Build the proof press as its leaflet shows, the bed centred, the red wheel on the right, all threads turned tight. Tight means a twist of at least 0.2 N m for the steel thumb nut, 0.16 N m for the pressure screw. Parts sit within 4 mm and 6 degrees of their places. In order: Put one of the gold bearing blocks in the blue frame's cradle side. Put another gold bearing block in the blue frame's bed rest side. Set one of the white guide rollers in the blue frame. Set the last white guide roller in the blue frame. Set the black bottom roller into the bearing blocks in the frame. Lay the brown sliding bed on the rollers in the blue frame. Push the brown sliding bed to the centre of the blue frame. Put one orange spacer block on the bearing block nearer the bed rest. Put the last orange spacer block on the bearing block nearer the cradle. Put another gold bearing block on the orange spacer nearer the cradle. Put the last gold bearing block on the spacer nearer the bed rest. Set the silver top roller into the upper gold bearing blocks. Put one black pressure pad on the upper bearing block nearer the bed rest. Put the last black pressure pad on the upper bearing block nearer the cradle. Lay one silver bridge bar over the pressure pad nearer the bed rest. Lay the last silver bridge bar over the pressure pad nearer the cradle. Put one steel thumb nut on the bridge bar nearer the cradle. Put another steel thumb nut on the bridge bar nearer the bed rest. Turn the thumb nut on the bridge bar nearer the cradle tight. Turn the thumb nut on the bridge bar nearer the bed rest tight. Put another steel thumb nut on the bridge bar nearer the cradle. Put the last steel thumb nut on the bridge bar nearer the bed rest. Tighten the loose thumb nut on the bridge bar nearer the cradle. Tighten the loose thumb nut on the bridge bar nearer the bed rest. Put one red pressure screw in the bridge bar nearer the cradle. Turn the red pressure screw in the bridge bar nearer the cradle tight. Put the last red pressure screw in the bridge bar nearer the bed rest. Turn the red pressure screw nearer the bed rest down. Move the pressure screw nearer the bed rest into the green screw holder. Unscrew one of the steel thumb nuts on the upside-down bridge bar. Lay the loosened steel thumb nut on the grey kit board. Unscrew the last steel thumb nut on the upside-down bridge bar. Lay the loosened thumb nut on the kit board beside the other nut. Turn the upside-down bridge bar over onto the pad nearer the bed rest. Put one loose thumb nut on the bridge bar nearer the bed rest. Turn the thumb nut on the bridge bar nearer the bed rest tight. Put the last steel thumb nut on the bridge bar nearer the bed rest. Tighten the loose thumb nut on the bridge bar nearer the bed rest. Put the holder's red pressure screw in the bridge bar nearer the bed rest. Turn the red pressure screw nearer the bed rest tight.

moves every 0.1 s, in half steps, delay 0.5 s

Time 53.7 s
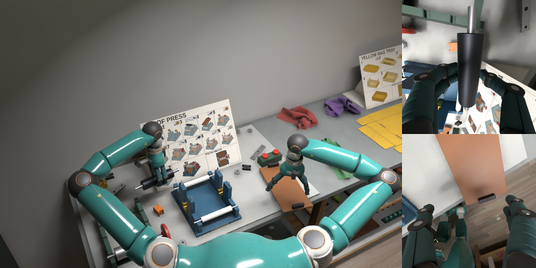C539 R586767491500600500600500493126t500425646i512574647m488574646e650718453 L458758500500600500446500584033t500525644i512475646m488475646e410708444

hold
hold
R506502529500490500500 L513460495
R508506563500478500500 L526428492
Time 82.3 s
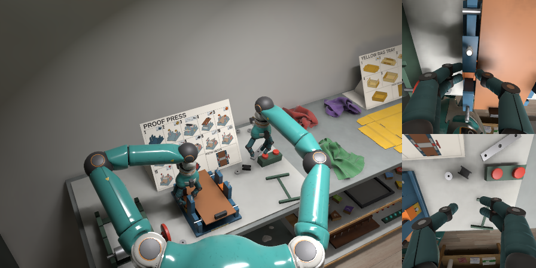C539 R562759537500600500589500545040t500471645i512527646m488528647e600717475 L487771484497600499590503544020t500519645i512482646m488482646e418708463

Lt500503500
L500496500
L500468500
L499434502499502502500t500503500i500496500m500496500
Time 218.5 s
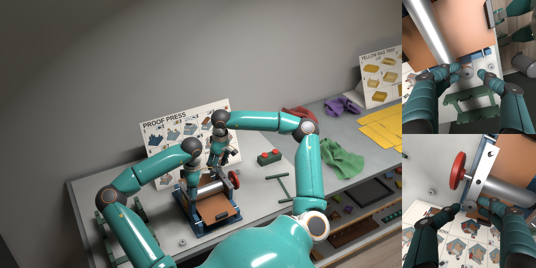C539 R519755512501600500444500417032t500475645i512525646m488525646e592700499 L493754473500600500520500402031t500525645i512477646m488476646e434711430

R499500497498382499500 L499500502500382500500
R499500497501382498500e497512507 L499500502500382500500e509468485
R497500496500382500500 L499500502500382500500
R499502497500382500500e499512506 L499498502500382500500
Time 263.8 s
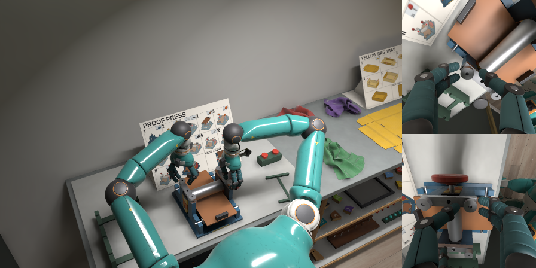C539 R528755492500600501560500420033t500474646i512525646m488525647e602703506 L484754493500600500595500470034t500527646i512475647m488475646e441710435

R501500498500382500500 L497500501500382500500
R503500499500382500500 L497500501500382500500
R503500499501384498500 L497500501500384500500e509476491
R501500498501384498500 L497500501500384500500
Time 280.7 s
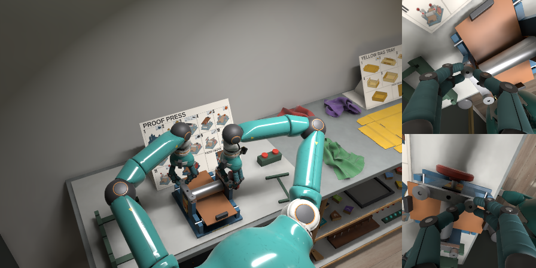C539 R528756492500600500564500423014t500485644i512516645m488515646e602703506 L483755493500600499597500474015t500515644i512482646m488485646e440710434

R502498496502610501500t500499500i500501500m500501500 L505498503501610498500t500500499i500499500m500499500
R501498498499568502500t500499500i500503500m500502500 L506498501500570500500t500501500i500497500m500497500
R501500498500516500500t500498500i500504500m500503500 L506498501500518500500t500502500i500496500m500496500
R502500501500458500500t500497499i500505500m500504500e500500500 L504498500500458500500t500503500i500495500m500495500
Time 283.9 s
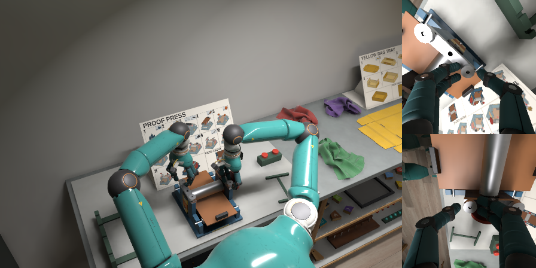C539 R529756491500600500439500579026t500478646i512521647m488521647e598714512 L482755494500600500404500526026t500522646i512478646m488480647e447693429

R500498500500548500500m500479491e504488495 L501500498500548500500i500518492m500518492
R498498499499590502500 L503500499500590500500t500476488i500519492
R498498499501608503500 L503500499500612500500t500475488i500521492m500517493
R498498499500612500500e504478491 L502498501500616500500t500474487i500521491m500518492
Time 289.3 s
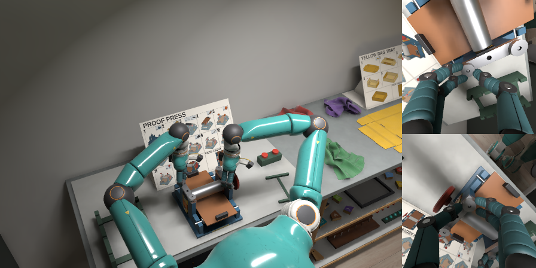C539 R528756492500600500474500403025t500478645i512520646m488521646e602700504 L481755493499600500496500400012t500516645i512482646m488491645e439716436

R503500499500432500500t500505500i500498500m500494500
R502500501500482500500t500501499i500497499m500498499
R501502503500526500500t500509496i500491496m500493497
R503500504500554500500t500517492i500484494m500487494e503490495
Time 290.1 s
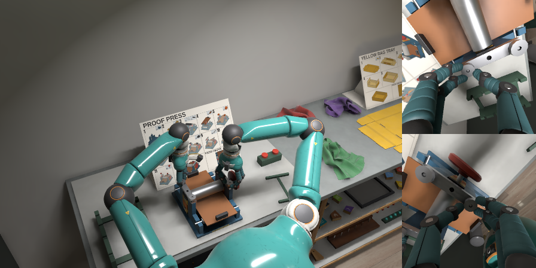C539 R528756491500600500591500459019t500482646i512520648m488516647e601705507 L481755493499600500496500400012t500515645i512482646m488491645e439716436

hold
R500498500501492503500t500519491i500484494m500483493 L513498502501462498500t500483492i500518492m500505498
R500498500501482503500t500507497i500494498m500494498 L513496502501428498500t500494498i500507498m500502499e505484498
R500498500500488500500t500499500i500501500m500501500 L513496502501448498500t500501500i500499500m500499500
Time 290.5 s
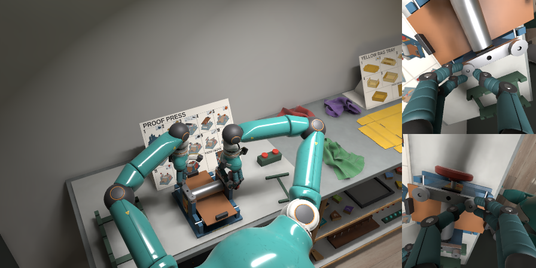C539 R528756492500600500565500424014t500485644i512517646m488515646e602704506 L481755493499600500496500400012t500515645i512482646m488491645e439716436

R500498500500496500500t500498500i500502500m500502500 L510498502501480498500t500502500i500497501m500499500
Rt500497500i500503500m500503500 Lt500502499i500496500m500499499
Rt500496500i500503500m500504500 Lt500503499i500495500m500498499
Rt500491500i500508499m500509499 Lt500509500i500492500m500487500
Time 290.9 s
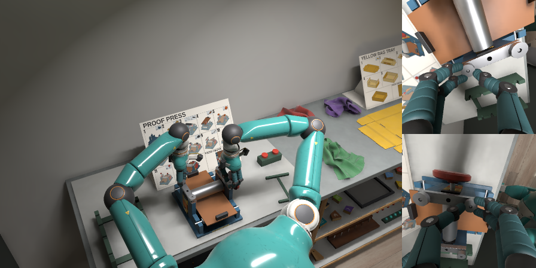C539 R528756492500600500563500423014t500485644i512517646m488515646e601704506 L481755493499600500508500400012t500515645i512482646m488490646e439716436

Ri500508499 Lt500509500i500495500m500485500
R504502502t500494501i500504500m500505500 Lt500505500i500498500m500485500
Lm500494500
Lm500500501
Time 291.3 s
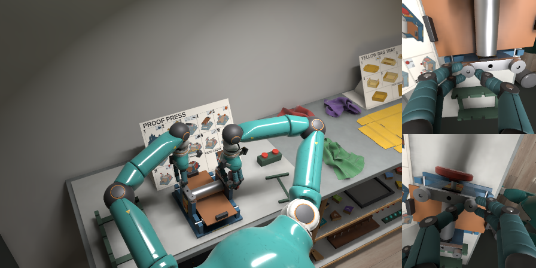C539 R528756492500600500568500427019t500483645i512520647m488518647e601703506 L482755493500600499532500405019t500519645i512480646m488487646e439714435

Ri500499500
Lm500503500
hold
R505484504500502500500 L495486496500490500500
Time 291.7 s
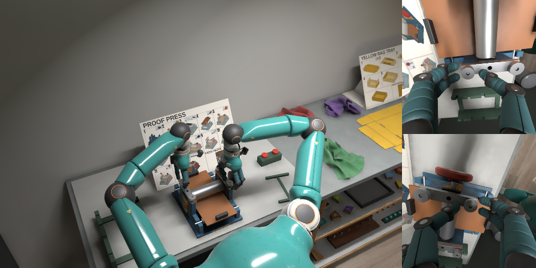C539 R528756492500600500568500426035t500474645i512527646m488526646e602704506 L483755493500600500531500405037t500527645i512474646m488473646e439714436

R511458514500504500500 L487460490500472500500
R527456537500508500500t500497500i500503500m500503500 L471454473499452502500t500503500i500497500m500497500e482462467
R548480567500510500500 L450470452499432502500e459464447
R561508586500512500500i500502500 L432488437500422500500e439480433
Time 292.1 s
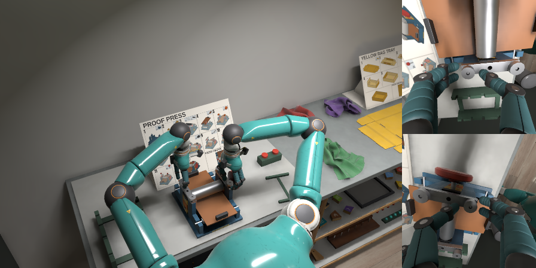C539 R528756492500600500568500426036t500473646i512526647m488526647e602704506 L483755493500600500531500405036t500527645i512474646m488474647e439714436

R564524590500512500500 L422500430500420500500e431490421
R562530589501510498500 L420506427500418500500
R562530589501510498500 L419510424498418499500
R562530589500510500500 L419510424498420499500
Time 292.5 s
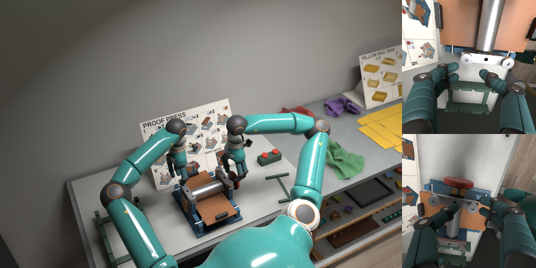C539 R533749498499600500564500424038t500472646i512528647m488527647e605703505 L478747489500600500556500417038t500528645i512473646m488473646e438709432

R563532587500510500500 L420510427498422499500
R563532587503510499500 L434508438497436501500
R562532589503510499500e514508493 L455506459499456502500e484498446
R562532589500510500500 L477502478499474502500
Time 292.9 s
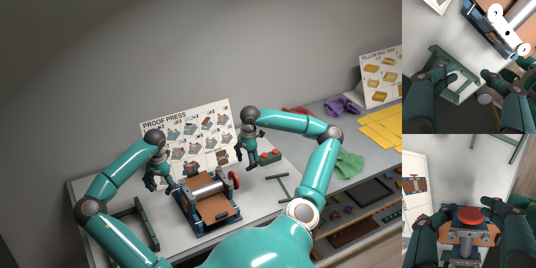C539 R547754518500600500558500418042t500470646i512529647m488529647e618710503 L461748473500600500594500465042t500530645i512471646m488471647e423706415

R560530588500510500500 L491500491
R550534572500508500500
R531538548503504499500
R516530523503502499500
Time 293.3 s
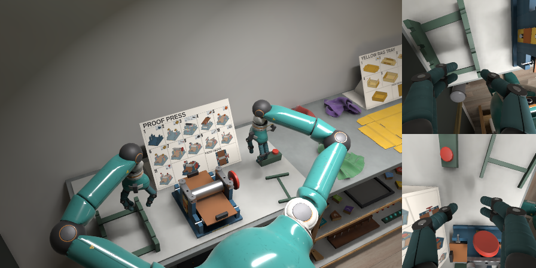C539 R561762538500600500551500414042t500470646i512529647m488529647e624715501 L445750458500600500598500517042t500530645i512471646m488471647e413708395

R506514507
hold
hold
R498500499
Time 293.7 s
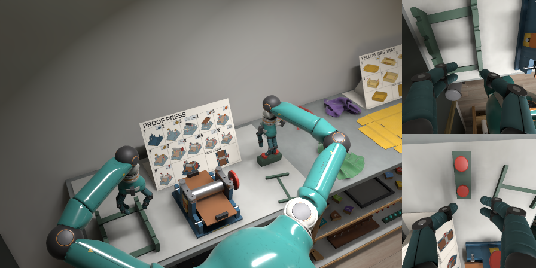C539 R573769555500600499545499411042t500470646i512529647m488529647e625717501 L443750456500600500597500525042t500530645i512471646m488471647e412707391

hold
R498500499
R496500498
hold
hold
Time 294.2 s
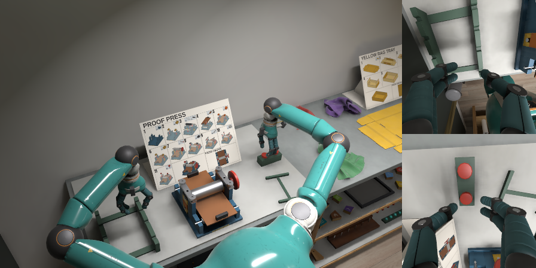C539 R574772557500600500545500411042t500470646i512529647m488529647e625718501 L443750456500600500597500525042t500530645i512471646m488471647e412707391

hold
L526498524500492500500t500499500i500501500m500501500
L554494550500482500500t500491499i500507499m500507499
R501500503 L573492570500476500500t500498500i500502500m500502500
L582492579500472500500t500490497i500508498m500509498e553478589
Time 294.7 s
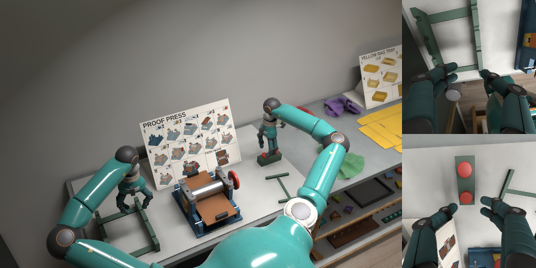C539 R574772557500600500545500411042t500470646i512529647m488529647e625718502 L443750456500600500597500525042t500530645i512471646m488471647e412707391

L588492581500470500500t500502501i500499501m500499501e566476591
L589490582502470501500e574480588
L589490584502470501500i500497501m500497501e580486584
L584492580500470500500e585490578
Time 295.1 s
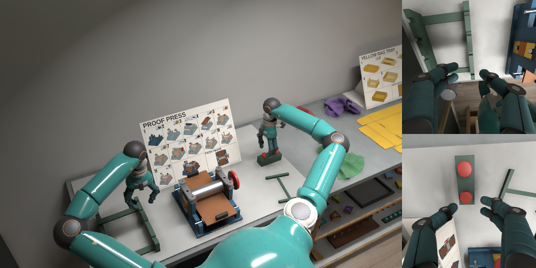C539 R574772557500600500545500411042t500470646i512529647m488529647e624718502 L451749463500600499594500533035t500526645i512474646m488474646e415706398

L565504559501478498500
L542514538503486499500
L519510520
L506504507502498501500
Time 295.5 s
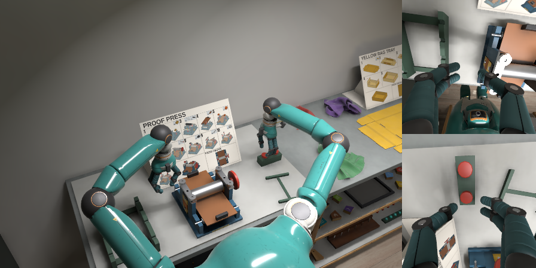C539 R574772557500600500545500411042t500470646i512529647m488529647e624718502 L471747482500600499584501554034t500526645i512475647m488475647e429702418

hold
hold
L496512498
L495524496t500496500i500504500m500504500
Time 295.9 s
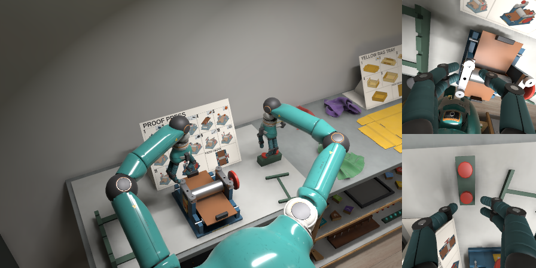C539 R574772557500600500545500411042t500470646i512529647m488529647e624718502 L483748494500600499575500566035t500527646i512474647m488474647e443701431

L495528496t500488500i500512500m500512500
L498524499t500488500m500512500
L500514500t500497499i500502499m500503499
Lt500493497i500505498m500506498
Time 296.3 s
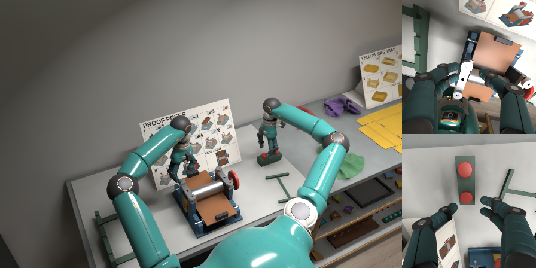C539 R574772557500600500545500411042t500470646i512529647m488529647e624718502 L483748494500600500575500566035t500527646i512474647m488474647e444701432

Lt500492497i500505498
Lt500491497i500507498m500507498
Lt500491497
hold
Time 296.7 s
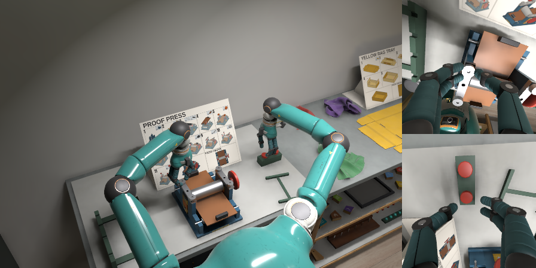C539 R574772557500600500545500411042t500470646i512529647m488529647e624718502 L483754494500600500575500566017t500518646i512483647m488484647e442703432

hold
L500502500500538500500
L500500500500570500500
L501502498500552500500
L500502500500520500500t500495498i500504499m500502499
Lt500497500i500503500
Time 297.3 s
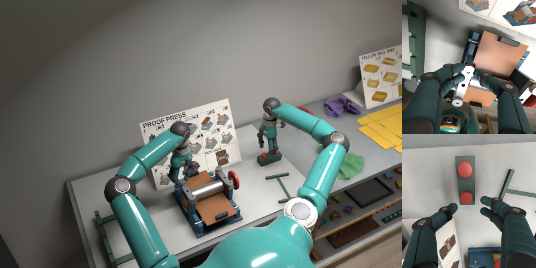C539 R574772557500600500545500411042t500470646i512529647m488529647e624718502 L483754494500600500575500566015t500517645i512484646m488485646e442704432

hold
L497504501500506500500
L498504499500538500500
L498504499500572500500e498508504
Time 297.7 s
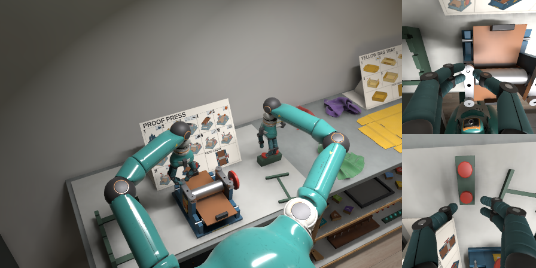C539 R574772557500600500545500411042t500470646i512529647m488529647e624718502 L483754493500600500593500537013t500515644i512484646m488486646e441705433

L498506499500588500500i500504498m500500501
L500504500500584500500
L500504500500554500500
Lt500496498i500505499m500501500
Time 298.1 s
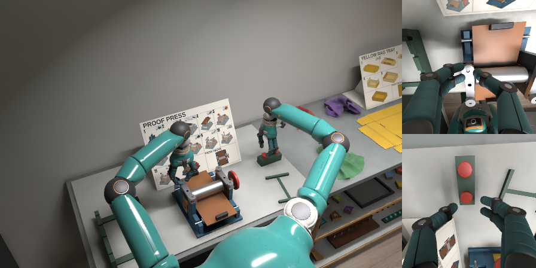C539 R574772557500600500545500411042t500470646i512529647m488529647e624718502 L483753493500600500595500531014t500516645i512483647m488486645e441706433

hold
Lt500496499
L500506500500508500500
L500504500500542500500
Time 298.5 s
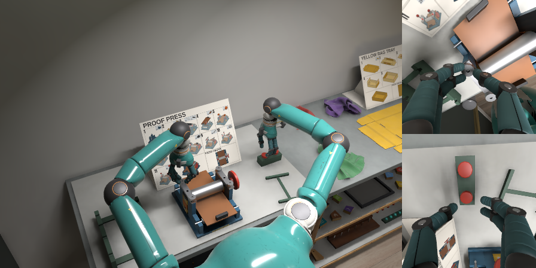C539 R574772557500600500545500411042t500470646i512529647m488529647e624718502 L483753493500600500596500473013t500515645i512484646m488487645e440708433

L500504500500578500500
L500506500500594500500
L502506501500590500500e496512503
L504506502498558499500t500498499i500508498m500497501
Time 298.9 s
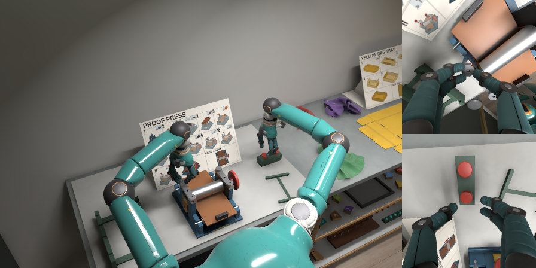C539 R574772557500600500545500411042t500470646i512529647m488529647e624718502 L483753493500600500595500469012t500515645i512484646m488488645e440708434

Li500510497m500495502
Li500509497m500498501
L504506502500502500500i500507498
hold
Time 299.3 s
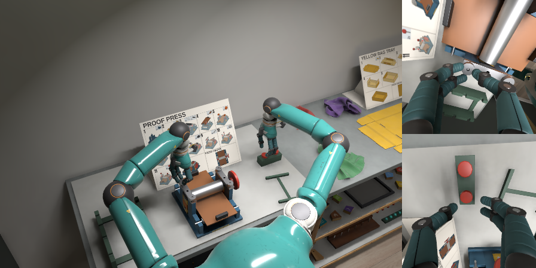C539 R574772557500600500545500411042t500470646i512529647m488529647e624718502 L482753492499600500564501423010t500514645i512482647m488490644e439711434

L502506501500508500500
L502506501500542500500
L502506501501580498500
L502506501499598497500
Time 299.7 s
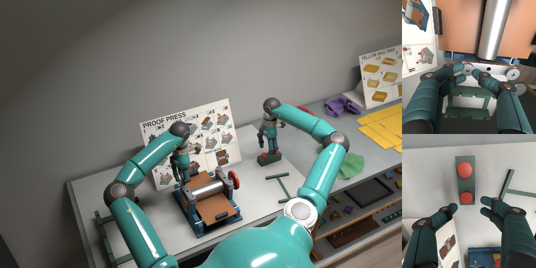C539 R574772557500600500545500411042t500470646i512529647m488529647e624718502 L482753493500600500550500414011t500514644i512483646m488488645e439711434

L503506499498596499500
L505506498500560500500i500508498m500497501
L508506497498522499500t500499500i500510497m500496501e502498501
L508506497498506499500m500494502
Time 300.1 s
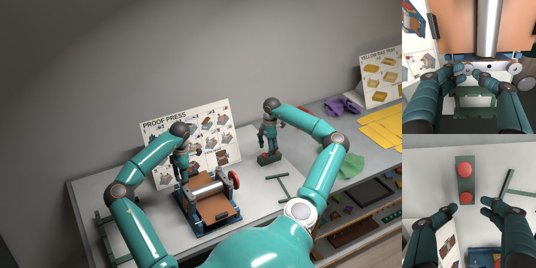C539 R574772557500600500545500411042t500470646i512529647m488529647e624718502 L482753493499600500530501405011t500514644i512484646m488488645e439712435

Li500511497
Li500508498m500496501
L509506495498504499500i500503500m500499501
Lt500501500i500499500m500499500
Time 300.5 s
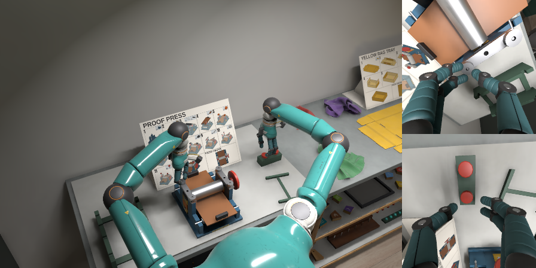C539 R574772557500600500545500411042t500470646i512529647m488529647e624718502 L481753493499600501478501402010t500513644i512481647m488491644e438715435

Lt500503500i500498500m500498500
L510506498498494499500t500504500i500497500m500496500
L510504498498454499500t500505500i500496500m500495500
L511502496501412498500t500511501i500492500m500485502
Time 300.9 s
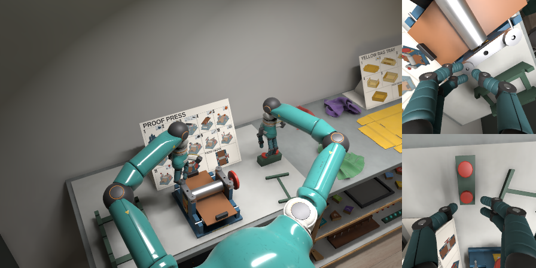C539 R574772557500600500545500411042t500470646i512529647m488529647e624718502 L481753493499600501477500403010t500513644i512482646m488491644e438714435

L510502498501392498500t500509501i500494500m500482503
L506502501498386499500i500499500m500482503
L503500504500386500500m500492502e506482496
L501500503500388500500m500500501
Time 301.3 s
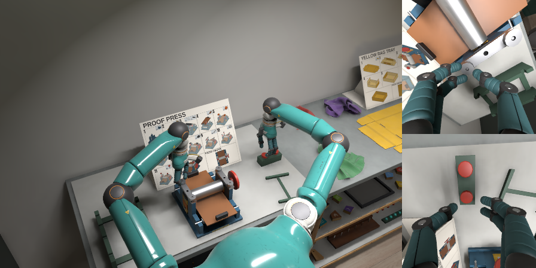C539 R574772557500600500545500411042t500470646i512529647m488529647e624718502 L481754493499600500483500401015t500516644i512478647m488490644e439714435

L502498501500388500500m500504500
L502500501500386500500t500496500i500504500m500504499e505480494
L501502503500386500500t500489500i500512500m500511499
L499502502500396500500t500489500i500512500m500512500
